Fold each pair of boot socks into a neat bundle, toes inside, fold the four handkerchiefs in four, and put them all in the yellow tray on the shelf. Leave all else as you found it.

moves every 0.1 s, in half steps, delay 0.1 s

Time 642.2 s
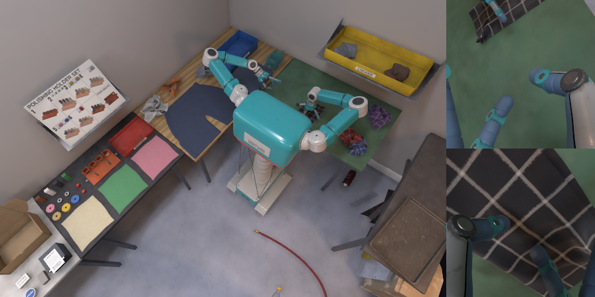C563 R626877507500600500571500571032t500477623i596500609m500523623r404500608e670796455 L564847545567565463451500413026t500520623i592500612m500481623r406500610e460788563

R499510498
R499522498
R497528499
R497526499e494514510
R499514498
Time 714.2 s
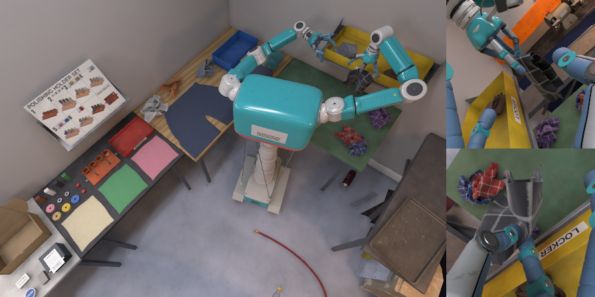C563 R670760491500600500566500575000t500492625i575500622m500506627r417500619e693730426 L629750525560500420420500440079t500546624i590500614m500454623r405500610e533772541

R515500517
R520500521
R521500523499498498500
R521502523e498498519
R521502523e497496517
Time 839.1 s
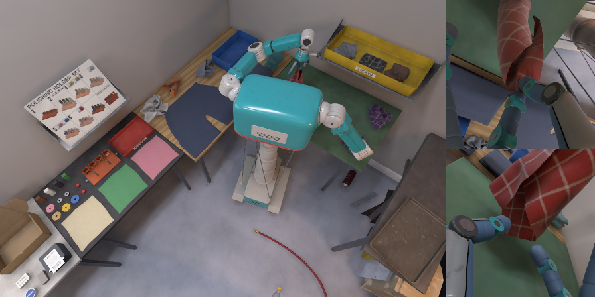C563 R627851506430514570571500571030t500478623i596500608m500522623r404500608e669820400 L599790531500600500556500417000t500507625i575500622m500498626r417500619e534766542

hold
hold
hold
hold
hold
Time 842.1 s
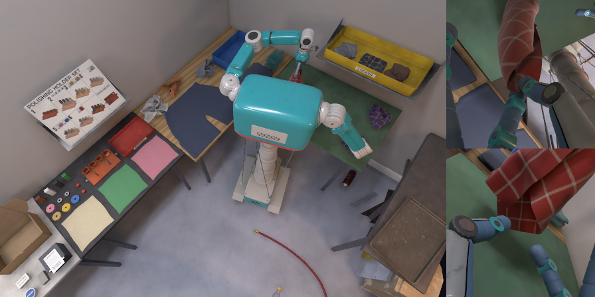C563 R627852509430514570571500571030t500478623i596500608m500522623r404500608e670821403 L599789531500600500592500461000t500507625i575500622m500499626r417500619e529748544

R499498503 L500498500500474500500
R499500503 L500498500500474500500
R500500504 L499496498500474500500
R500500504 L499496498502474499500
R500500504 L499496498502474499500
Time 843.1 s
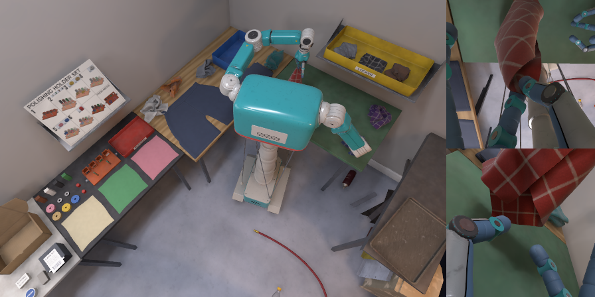C563 R627852512430514570571500571030t500478623i596500608m500522623r404500608e670822405 L599789531500600500600500507000t500507625i575500622m500499626r417500619e529747544

R500498504 L500496500500474500500
R500498504 L500496500500474500500
R500500504 L499498498500474500500
R500500504 L499498498502474499500
R500498504 L499496498502474499500
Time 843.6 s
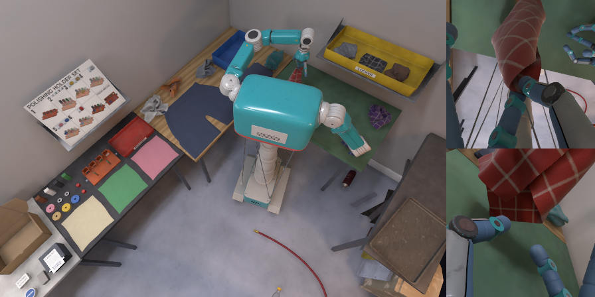C563 R627853513430514570571500571030t500478623i596500608m500522623r404500608e669823407 L599789531500600499594500534000t500507625i575500622m500499626r417500619e529746544

R500498504 L499496498500474500500
R499500503 L499498498500472500500
R497500504 L499498498500472500500
R498500505 L499496498500474500500
R500500504 L499496498500474500500
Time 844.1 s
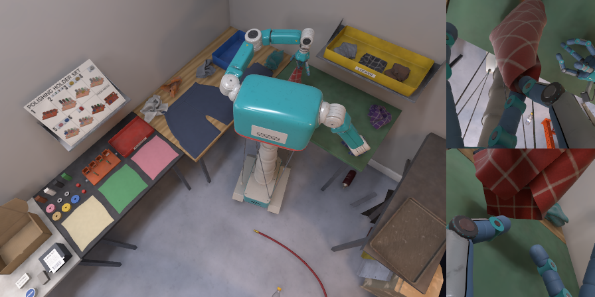C563 R627853515430514570571500571030t500478623i596500608m500522623r404500608e669823408 L599789531500600500583500556000t500507625i575500622m500499626r417500619e528745544

R500498504 L499496498500474500500
R498498505 L499496498500474500500
R498498505 L499496498500474500500
R499500503 L500496500500474500500
R499500503 L500496500500474500500
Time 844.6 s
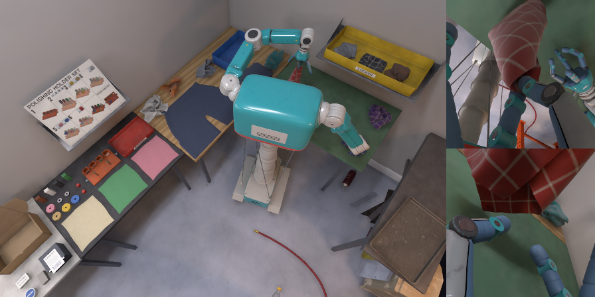C563 R627854516430514570571500571030t500478623i596500608m500522623r404500608e669824410 L599789531500600499567500575000t500507625i575500622m500499626r417500619e528745544

R499500503 L499498498502474499500
R499500503 L499498498502478499500
R499498503 L499496498500484500500
R499498503 L499496498500490500500
L499498498500494500500
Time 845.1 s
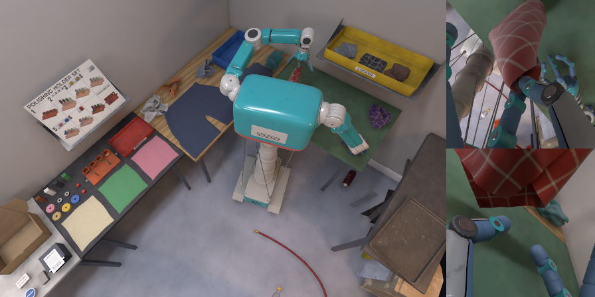C563 R627854517430514570571500571030t500478623i596500608m500522623r404500608e669824411 L599788531500600500551500586000t500507625i575500622m500499626r417500619e528744544

L499498498500496500500
hold
hold
hold
hold
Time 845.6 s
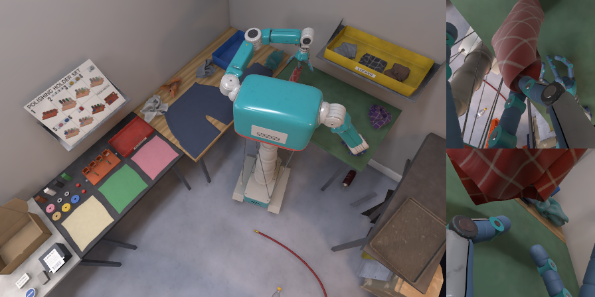C563 R627854518430514570571500571030t500478623i596500608m500522623r404500608e669824411 L599788531500600500549500587000t500507625i575500622m500499626r417500619e528744544

hold
hold
hold
hold
hold
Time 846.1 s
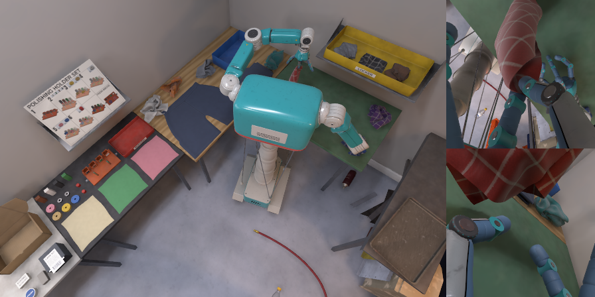C563 R627854518430514570571500571030t500478623i596500608m500522623r404500608e669824411 L599788531500600500549500587000t500507625i575500622m500499626r417500619e528744544

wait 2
R499488503
R497478508
R496464513e522482513
R495454516
R496460515
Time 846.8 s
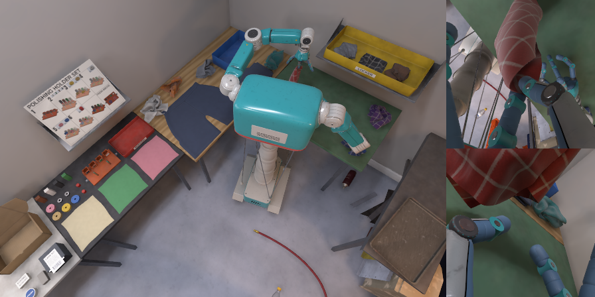C563 R627850519430514570571500571030t500478623i596500608m500522623r404500608e671822413 L599788531500600500549500587000t500507625i575500622m500499626r417500619e528744544

R496472511
hold
hold
R499498498
hold
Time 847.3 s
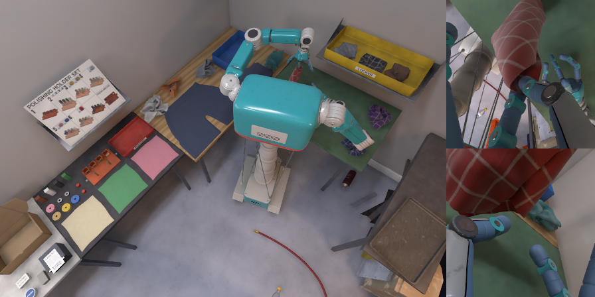C563 R626844522430514570571500571030t500478623i596500608m500522623r404500608e674820415 L599788531500600500549500587000t500507625i575500622m500499626r417500619e528744544

hold
hold
hold
hold
hold
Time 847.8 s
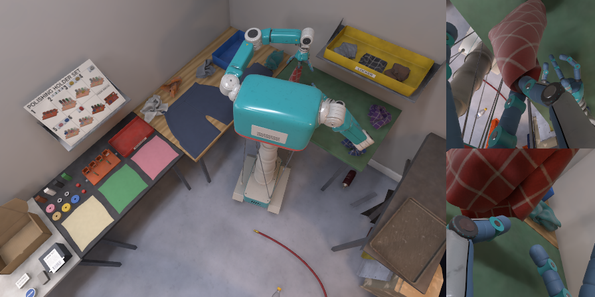C563 R626844522430514570571500571030t500478623i596500608m500522623r404500608e674820415 L599788531500600500549500587000t500507625i575500622m500499626r417500619e528744544

hold
hold
hold
hold
hold
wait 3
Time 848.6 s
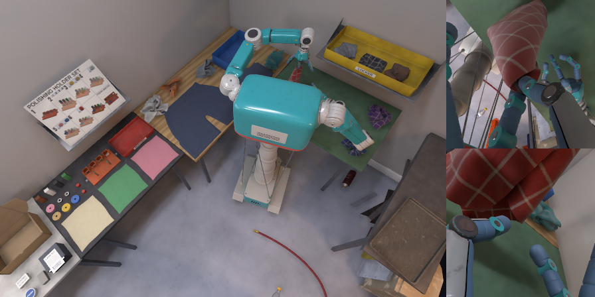C563 R626845522430514570571500571030t500478623i596500608m500522623r404500608e674820415 L599788531500600500549500587000t500507625i575500622m500499626r417500619e528744544

hold
hold
hold
hold
hold
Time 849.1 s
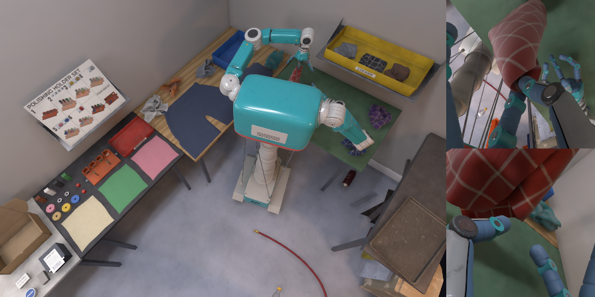C563 R626845522430514570571500571030t500478623i596500608m500522623r404500608e674820415 L599788531500600500549500587000t500507625i575500622m500499626r417500619e528744544

hold
hold
hold
hold
hold
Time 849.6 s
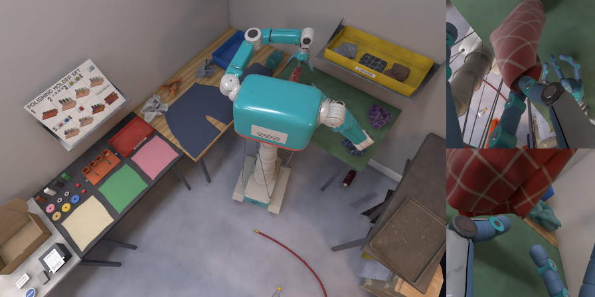C563 R626845522430514570571500571030t500478623i596500608m500522623r404500608e674820415 L599788531500600500549500587000t500507625i575500622m500499626r417500619e528744544

hold
hold
hold
hold
hold
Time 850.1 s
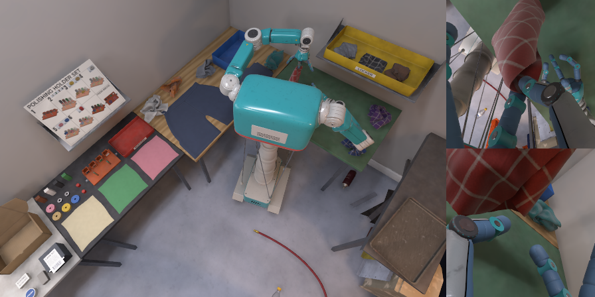C563 R626845522430514570571500571030t500478623i596500608m500522623r404500608e674820415 L599788531500600500549500587000t500507625i575500622m500499626r417500619e528744544

hold
hold
hold
hold
hold
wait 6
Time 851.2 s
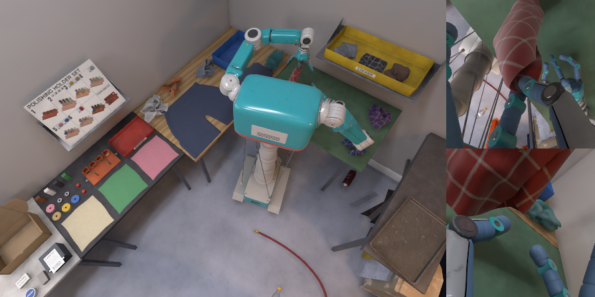C563 R626845522430514570571500571030t500478623i596500608m500522623r404500608e674820415 L599788531500600500549500587000t500507625i575500622m500499626r417500619e528744544

hold
hold
hold
hold
hold
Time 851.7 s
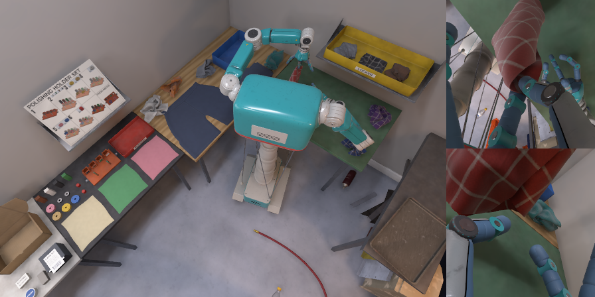C563 R626845522430514570571500571030t500478623i596500608m500522623r404500608e674820415 L599788531500600500549500587000t500507625i575500622m500499626r417500619e528744544

hold
hold
hold
hold
hold
